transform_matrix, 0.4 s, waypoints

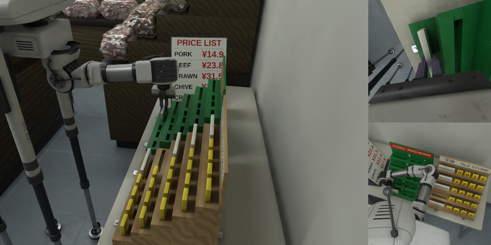R 538 328 67, 1 0 -100, 100 0 1, 11. Base. Camera 761 -900 783, -8 84 -54, 99 11 3
matrix: 0.003 1.000 0.010 0.538 1.000 -0.003 -0.003 0.328 -0.003 0.010 -1.000 0.067; gripper: 0.011
base: 0.000 0.000 0.000

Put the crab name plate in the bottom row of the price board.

matrix: 0.003 1.000 0.004 0.538 1.000 -0.003 0.003 0.328 0.003 0.004 -1.000 0.066; gripper: 0.026
